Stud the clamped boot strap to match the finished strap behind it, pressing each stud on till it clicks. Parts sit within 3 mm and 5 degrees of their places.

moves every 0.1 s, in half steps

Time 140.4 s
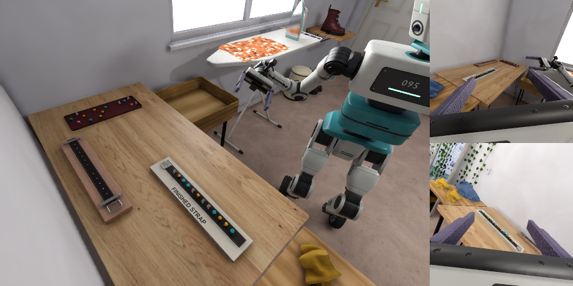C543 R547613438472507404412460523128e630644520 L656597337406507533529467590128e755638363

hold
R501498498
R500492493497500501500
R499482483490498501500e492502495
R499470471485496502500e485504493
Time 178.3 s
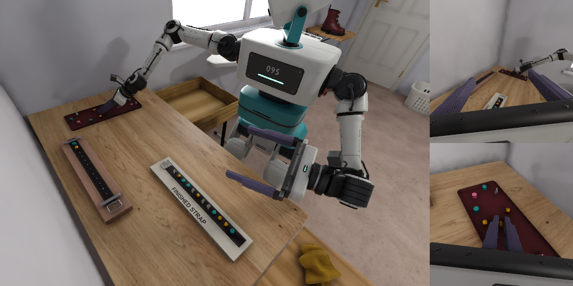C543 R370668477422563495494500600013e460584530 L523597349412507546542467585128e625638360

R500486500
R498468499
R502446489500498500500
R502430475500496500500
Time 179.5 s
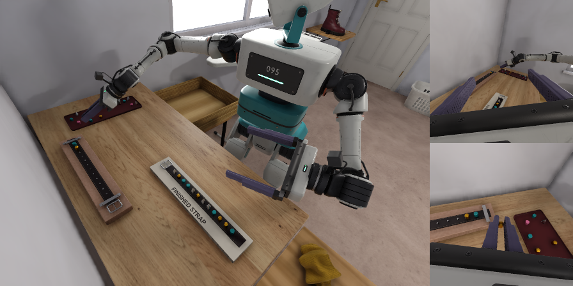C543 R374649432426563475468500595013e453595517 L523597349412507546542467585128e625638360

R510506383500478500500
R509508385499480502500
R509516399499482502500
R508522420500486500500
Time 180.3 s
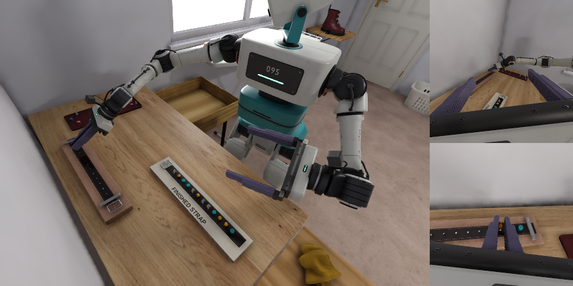C543 R377656401432562461450500587013e450606496 L523597349412507546542467585128e625638360

R500500500
hold
R500502500
R501508503
R501516506
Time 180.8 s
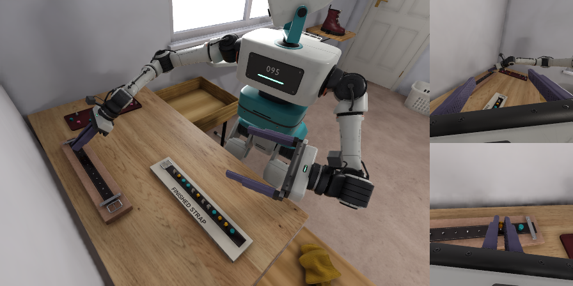C543 R377657401432562461450500587013e451606496 L523597349412507546542467585128e625638360

R500520504
R499522502
R500518500
R500512500
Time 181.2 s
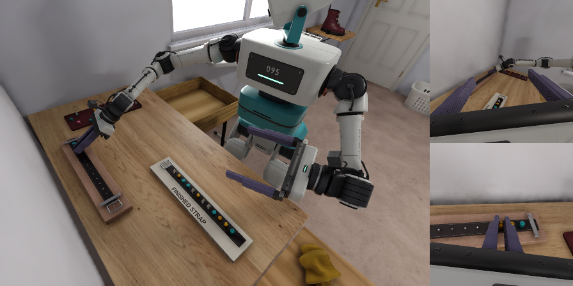C543 R377661401432562461450500587013e451608496 L523597349412507546542467585128e625638360

R500510500
R500510500
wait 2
R501506503501500498510
R501506503501500498505
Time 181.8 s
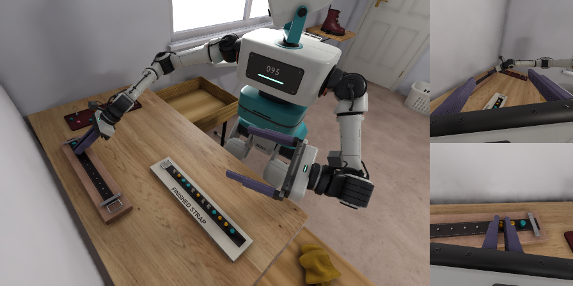C543 R377662401432562461450500587013e451608496 L523597349412507546542467585128e625638360

hold
hold
hold
R500500500
R500498500
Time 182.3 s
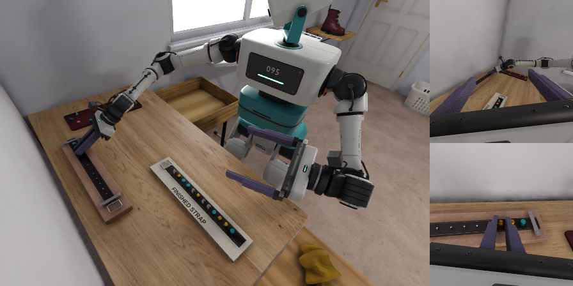C543 R377663401432563461450500587018e451609496 L523597349412507546542467585128e625638360

R498490499
R498482499
R500480500
R500482500
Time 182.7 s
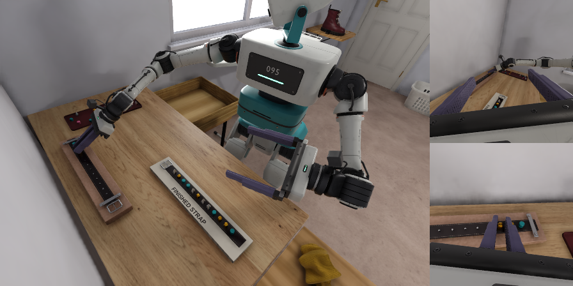C543 R377660401432563461450500587018e451607496 L523597349412507546542467585128e625638360

R500488500
hold
hold
R498500499500500500482
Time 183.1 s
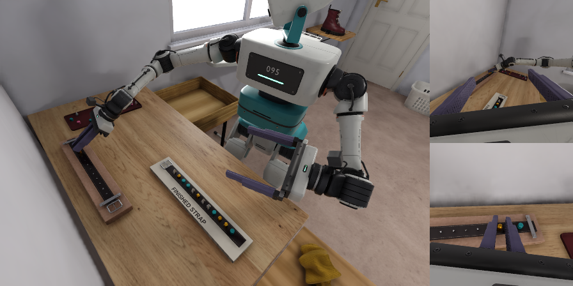C543 R377658401432563461450500587018e451607496 L523597349412507546542467585128e625638360

hold
R501500498
hold
hold
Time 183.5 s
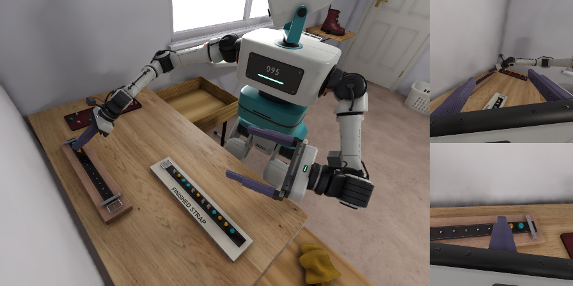C543 R377658401432563461450500587000e451607496 L523597349412507546542467585128e625638360

hold
R500502500
R501508503501500498500
R502518504
R504524505502500497500
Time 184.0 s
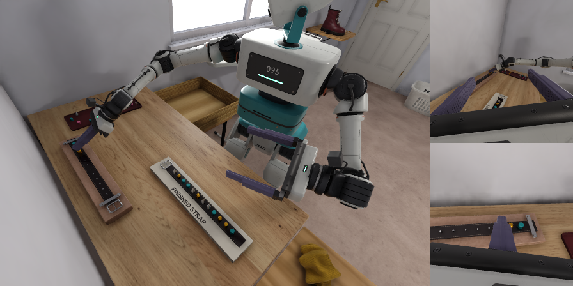C543 R377659401432563461450500587000e451607496 L523597349412507546542467585128e625638360

R506534506504500493500
R505544508
R506550509504502493500
R505550508507502493500
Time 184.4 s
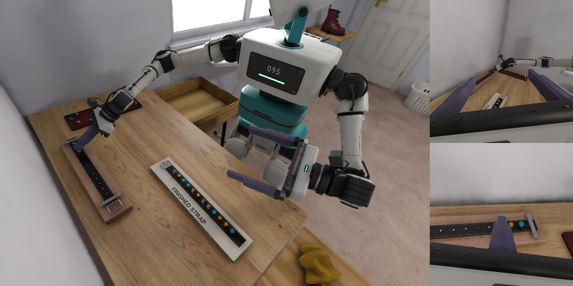C543 R377659401433562460450501587000e451607496 L524597349412507546542468585128e625638360

hold
hold
R503542507505500492500
R502530504504500493500
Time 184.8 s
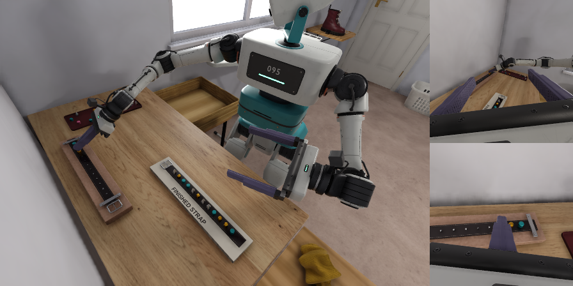C543 R377659401432562461450501587000e451607496 L524597349412507546542468585128e625638360

R499516502504500498500
R497500498503500499500
R497484498
R493468503500500500500
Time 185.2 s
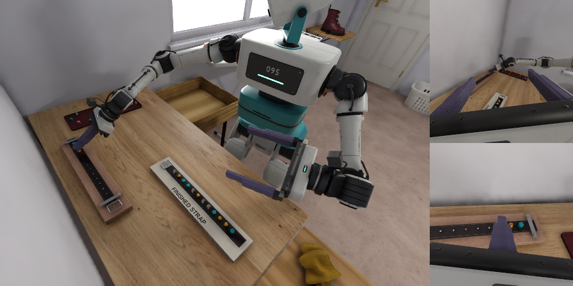C543 R377658401433563461450500587000e451607496 L523597349412507546542467585128e625638360

R484458525499504502500
R468458553500510500523
R451468578500514500500
R440484595499518502500
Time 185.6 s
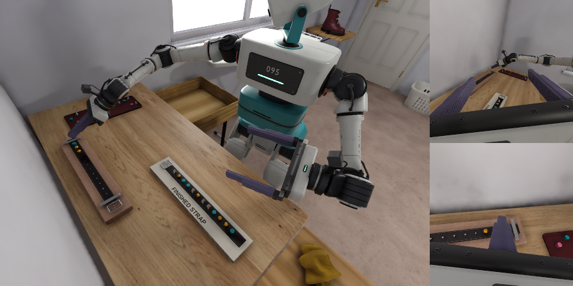C543 R370649412430562466456500590000e450602502 L523597349412507546542467585128e625638360

R435494603499520502500
R435498603499520502500
R436502604499518502500
R436506604499518502500
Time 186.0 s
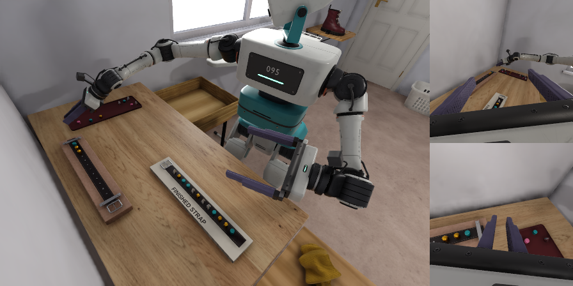C543 R355649435425561476470501595023e452598510 L523597349412507546542467585128e625638360

R437516602502520501500
R441528597502520501500
R451548578501516503500
R465564556499510502500
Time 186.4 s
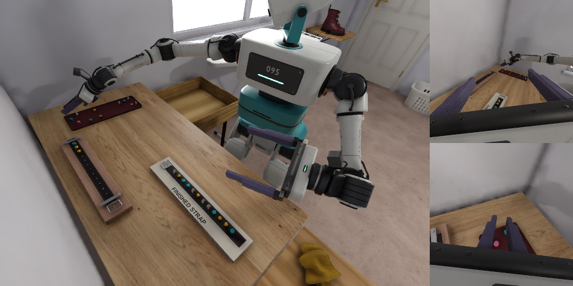C543 R343653454422561486482500598023e452599511 L523597349412507546542467585128e625638360

R485562528500504500500
R496548510
R501536498
R501528498
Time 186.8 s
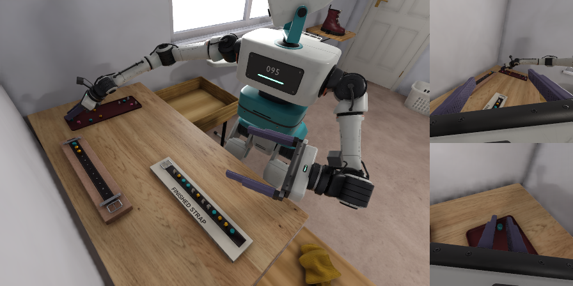C543 R340666459421560488485500599023e452604508 L523597349412507546542467585128e625638360

R500516500
hold
hold
hold
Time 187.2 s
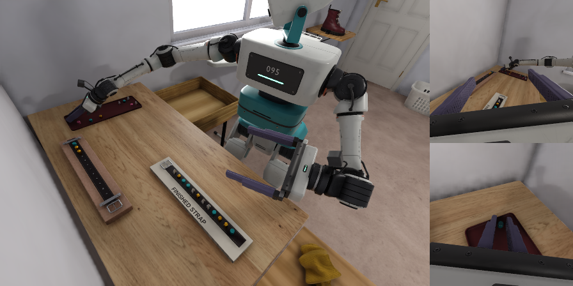C543 R340668459421560488485500599023e452605507 L523597349412507546542467585128e625638360

R501498498500500500477
hold
R500500500
hold
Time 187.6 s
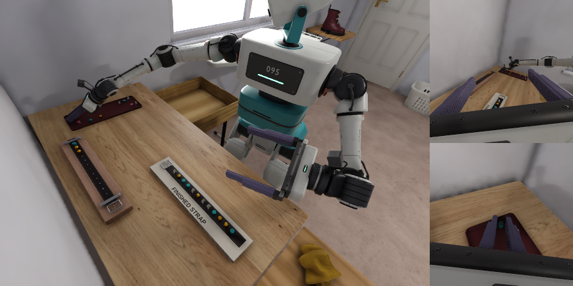C543 R340668459421560488485500599013e452605507 L523597349412507546542467585128e625638360

hold
hold
R500498500
R500482500
R501462498
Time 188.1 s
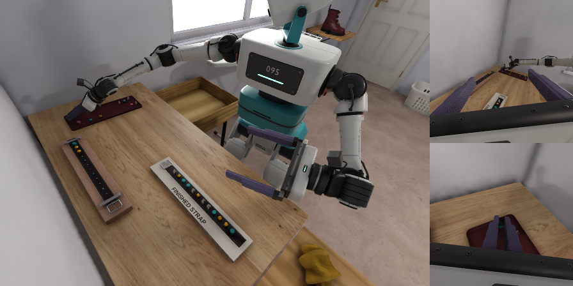C543 R340667459421560488485500599013e452604508 L523597349412507546542467585128e625638360

R510436485500498500500
R524422463500494500500
R542432434500488500500
R559456407500482500500
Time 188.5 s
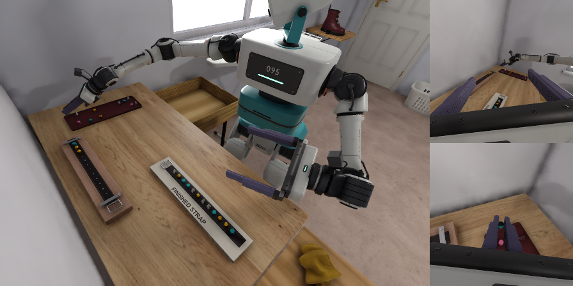C543 R347651448422560483478500598013e452598512 L523597349412507546542467585128e625638360

R567476391500480500500
R571488389500480500500
R572496387500478500500
R572500387500478500500e493510467
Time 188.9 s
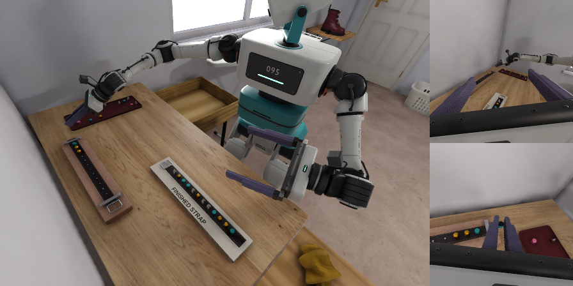C543 R361648426425560472465500594013e451600508 L523597349412507546542467585128e625638360

R572504387500478500500
R570508390498478499500
R563518400498480499500
R554524416500484500500
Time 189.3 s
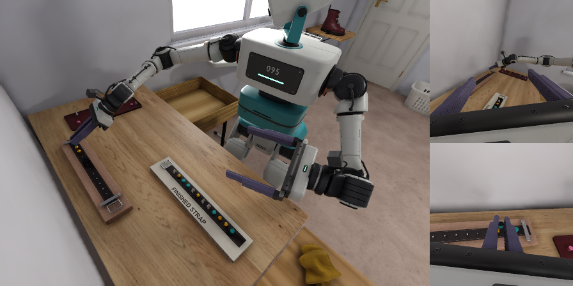C543 R378651400431560459449500586013e450604499 L523597349412507546542467585128e625638360

R533528448500490500500
R514530478
R503522495
hold
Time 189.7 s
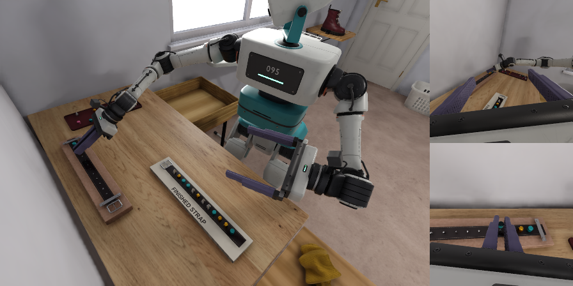C543 R381656395432560457447500585013e451607495 L523597349412507546542467585128e625638360

hold
hold
R501508503
R501516506
R500520504
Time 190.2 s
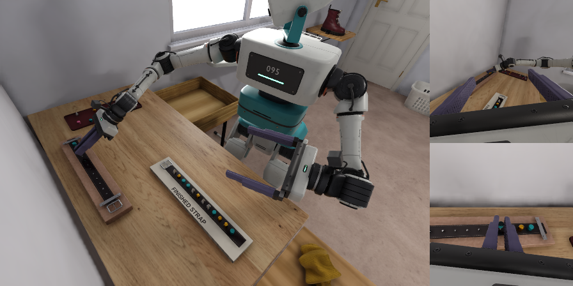C543 R382657396433560457447500585013e451608495 L523597349412507546542467585128e625638360

R499520502
R500518500
R500514500
R500510500
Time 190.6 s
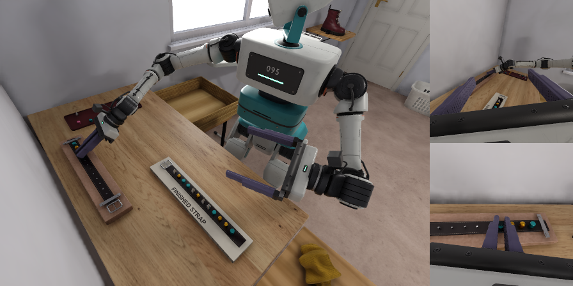C543 R381661396432560457447500585013e452609495 L523597349412507546542467585128e625638360

R500508500
R500508500
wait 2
R500502500500500500500
hold
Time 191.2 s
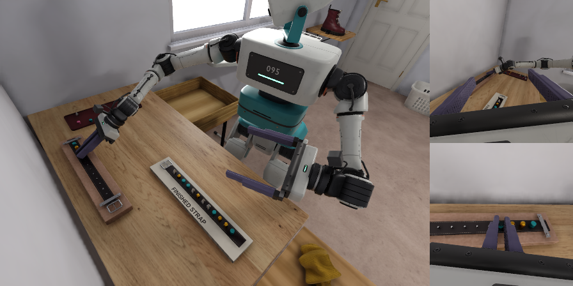C543 R381662396432560457447500585013e452610495 L523597349412507546542467585128e625638360

hold
hold
R500500500
hold
hold
hold
R500500500500500500510
R500500500500500500505
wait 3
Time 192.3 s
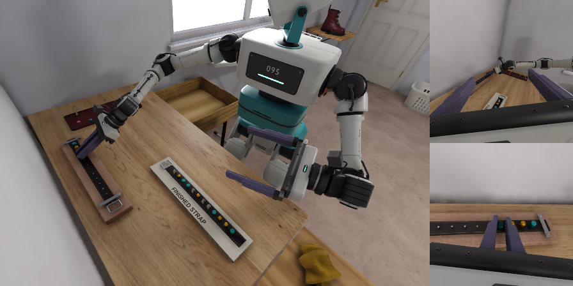C543 R381662396432560457447500585018e452610495 L523597349412507546542467585128e625638360

hold
hold
R500496500
R500490500501500498500
R500484500
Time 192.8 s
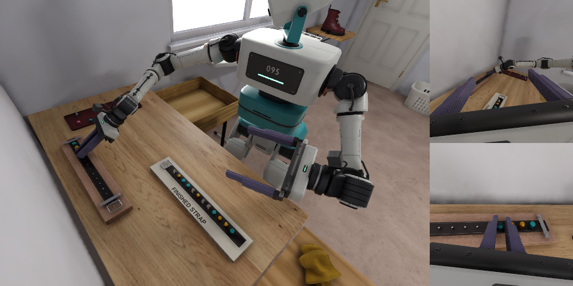C543 R381660396432560458447500585018e451609495 L523597349412507546542467585128e625638360

R500484500
R500492500
R500498500
hold
R500500500500500500482
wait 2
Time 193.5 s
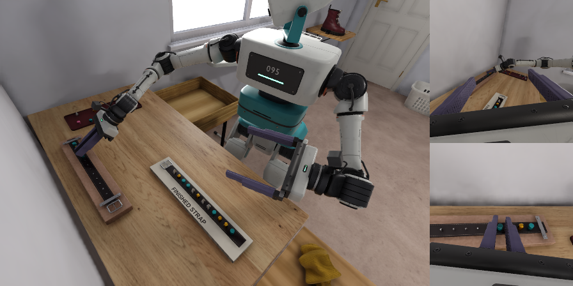C543 R381659396433560457447500585018e451608495 L523597349412507546542467585128e625638360

hold
hold
hold
R500502500
R502510501501500498500
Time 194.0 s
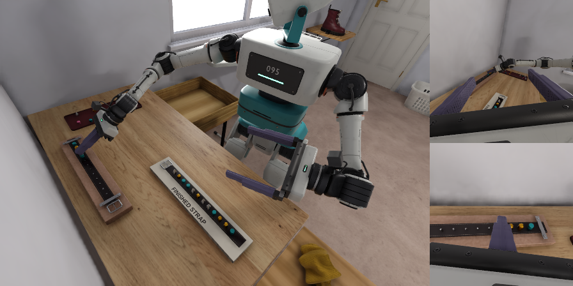C543 R381659396432560458447500585000e451608495 L523597349412507546542467585128e625638360

R502520504502500497500
R502524504502500497500
R506534506503500495500
R506544506504500493500
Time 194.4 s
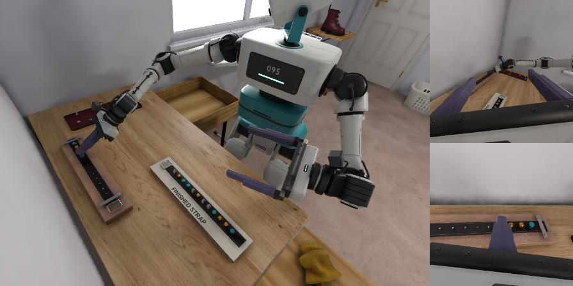C543 R381660396433561457447500585000e451609495 L523597349412507546542468585128e625638360

R505548508
R506550509507502493500
hold
hold
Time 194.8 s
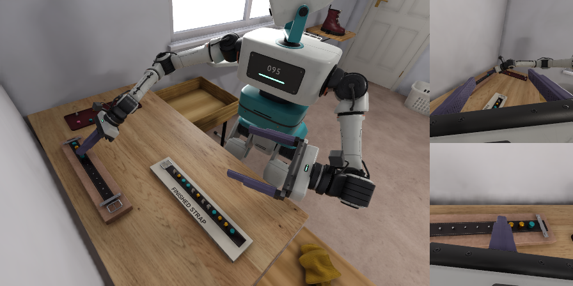C543 R382660396432560457447501585000e451609495 L524597349412507546542468585128e625638360

R506548506
R504540505507500493500
R502530504506498494500
R499514502504500498500
R499498497501500498500
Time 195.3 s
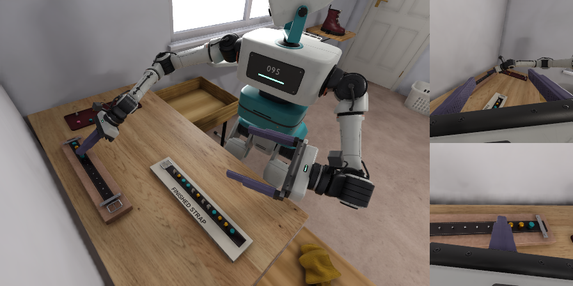C543 R381660396432560457447500585000e451609495 L523597349412507546542467585128e625638360

R500480496
R500462504500500500500
R501454536500504500500
R501456569501510498523
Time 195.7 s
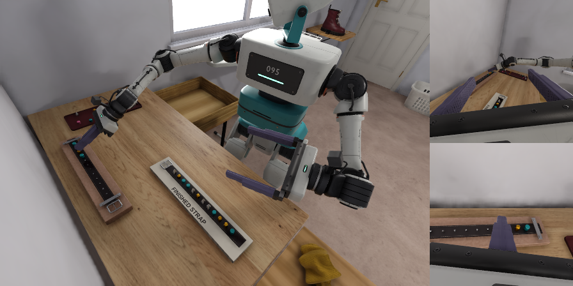C543 R382653399432560458448500585000e451606498 L523597349412507546542467585128e625638360

R502470601501514498500
R503484618501516498500
R502494627501516498500
R503498630501518498500
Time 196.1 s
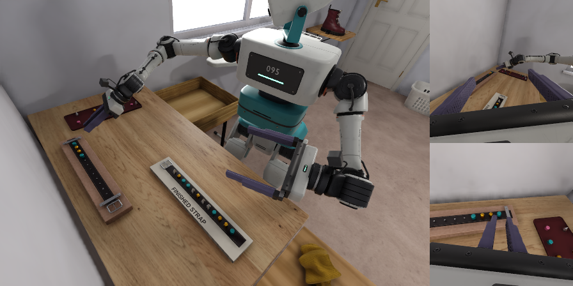C543 R382649424428561467458500591023e454595517 L523597349412507546542467585128e625638360

R504500628501518498500
R504502628501518498500
R504502628501518498500
R504502628501518498500
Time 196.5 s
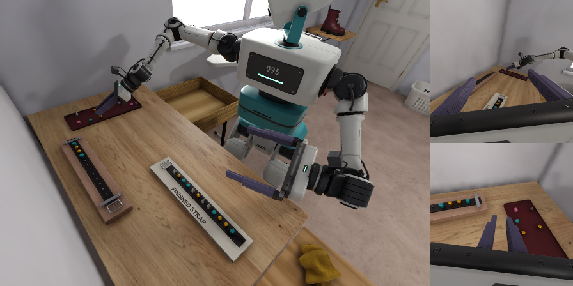C543 R383648453425562477471500596023e461579532 L523597349412507546542467585128e625638360

R504502628501516498500
R502504627501516498500e544438535
R502512627501518498500e542454531
R503524623499518497500e534464521
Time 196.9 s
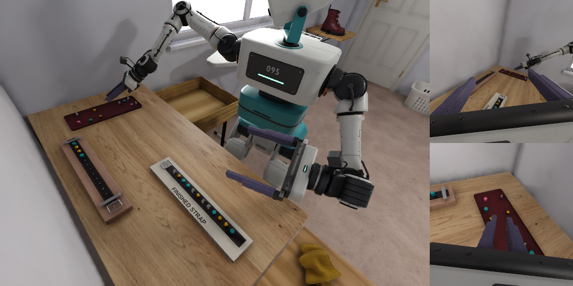C543 R383649478423562486482500598023e471565540 L523597349412507546542467585128e625637360

R503544606501516498500e519488515
R502562582501512498500e503514507
R501564543
R500556514
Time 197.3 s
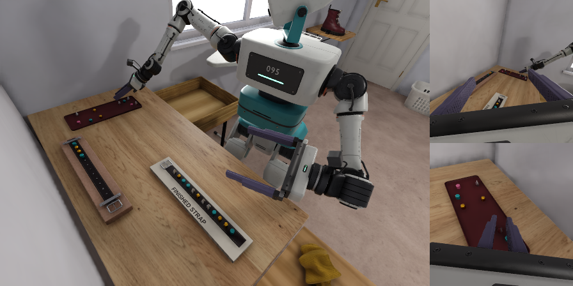C543 R384661499423563493492501600023e472566542 L523597349412507546542467585128e625638360

R502542501
R500528500
R500514500
hold
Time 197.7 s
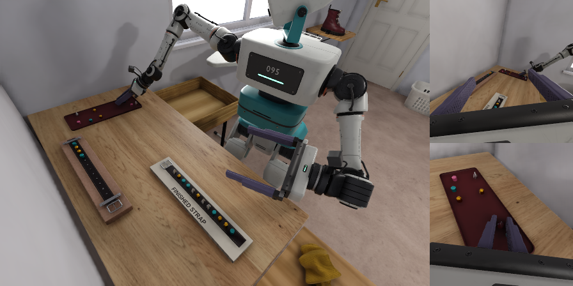C543 R384668500423563494492500600023e470569541 L523597349412507546542467585128e625638360

hold
hold
R500500500500500500477
hold
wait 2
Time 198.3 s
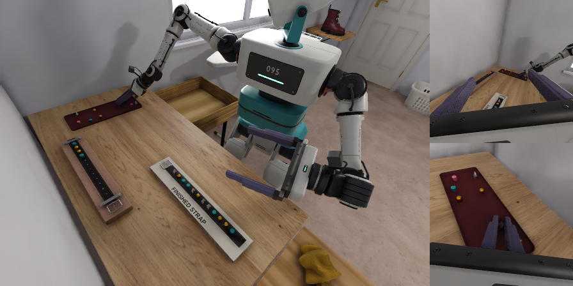C543 R384668500423563494492500600013e470569541 L523597349412507546542467585128e625638360

hold
hold
R500492500
R500476500
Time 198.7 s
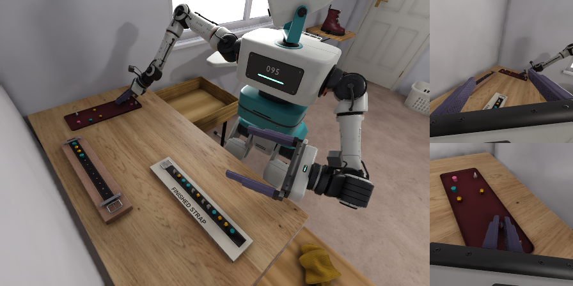C543 R384667500423563494492500600013e470569541 L523597349412507546542467585128e625638360

R500456493
R500434481500498500500
R501428453500494500500
R502440416500488500500
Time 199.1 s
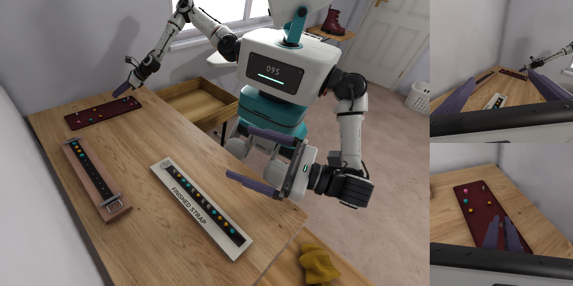C543 R384653492423563491489500599013e473562542 L523597349412507546542467585128e625638360

R500462388500484500500e480518487
R501480380500484500500e469538482
R500488377500482500500e461554475
R501496375500482500500
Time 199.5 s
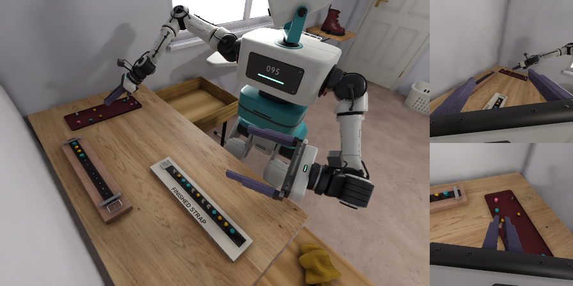C543 R384649465425564482476500597013e467570538 L523597349412507546542467585128e625638360

R501498375499482502500
R502500378499482502500
R503500376499482502500
R503500376500484500500
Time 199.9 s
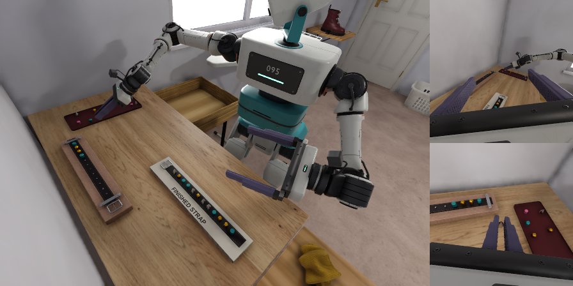C543 R385649441428564473465500593013e458585527 L523597349412507546542467585128e625637360

R500498377500484500500
R500500377499482502500
R503502376499482502500
R503504376499482502500
